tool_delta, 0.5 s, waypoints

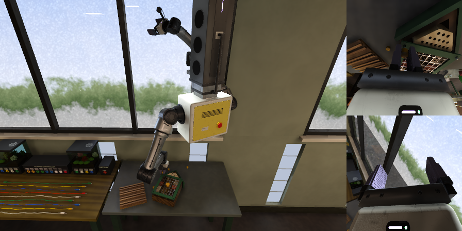R -130 -22 1303, -78 1 62, 50 -59 63, 94. L -92 1065 1090, 0 100 0, 96 0 -28, 17. Base. Camera 1189, 0 44 90, 100 0 0

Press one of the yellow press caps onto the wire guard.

R500500500 L500500516500500500483 B500500500
